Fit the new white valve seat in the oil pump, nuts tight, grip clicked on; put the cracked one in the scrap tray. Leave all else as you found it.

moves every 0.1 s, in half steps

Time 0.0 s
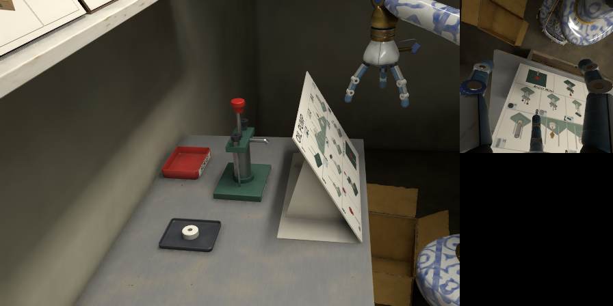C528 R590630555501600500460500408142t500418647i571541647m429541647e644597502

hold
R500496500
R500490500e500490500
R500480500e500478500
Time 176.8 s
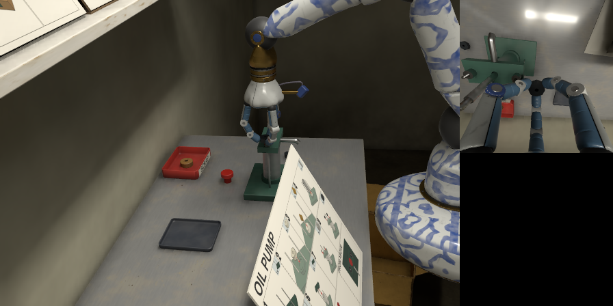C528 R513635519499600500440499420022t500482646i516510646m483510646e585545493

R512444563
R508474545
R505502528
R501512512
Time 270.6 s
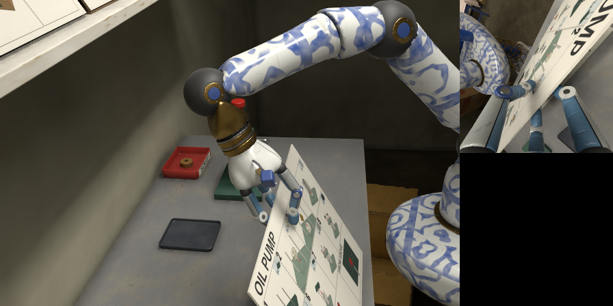C528 R514627418544589489413545521007t500490647i508506648m488507647e562559454

R512468499t500517490i481487485m518489488
R510466499t500529480i468480469m532481473
R510466497t500535472i464476458m536478463
R508470497t500534473
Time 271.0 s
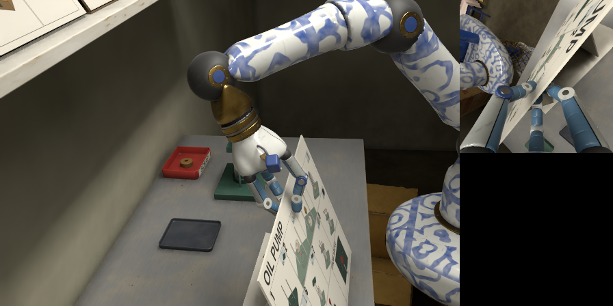C528 R516620417544589489413545521000t500492646i504506645m494506644e564557454

R506482499i466476460
Rt500533474
hold
hold
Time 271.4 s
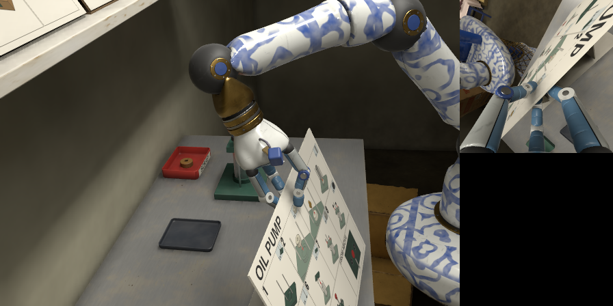C528 R517618417544589489413545521000t500493646i503506645m494506644e565557454

R504498518500498498500
R508498535500496498500
R511498555500494500500
R515496567500494500500
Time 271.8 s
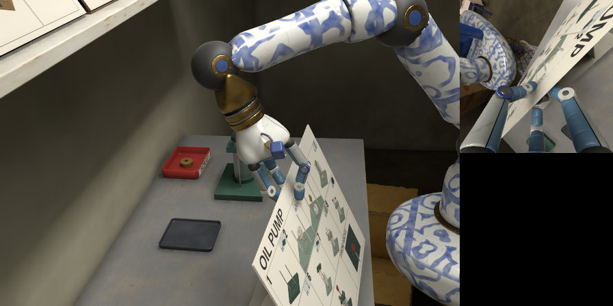C528 R518618424544589490413545519000t500493646i503506645m494506644e567555457

R518496579500494500500
R517498587500492500500
R519498591500492500500
R519496591502492498500
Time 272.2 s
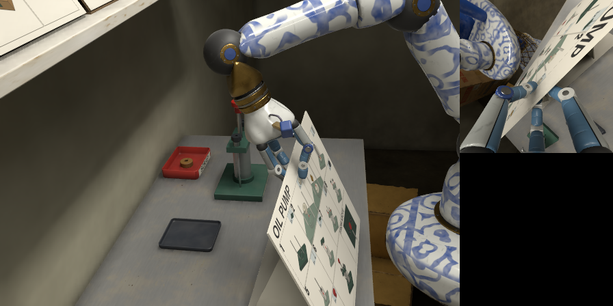C528 R522618441544589492412545514000t500493646i503506645m494506644e574550463

R519496591502494498500
R519498591502494498500
R519498593
R519498591
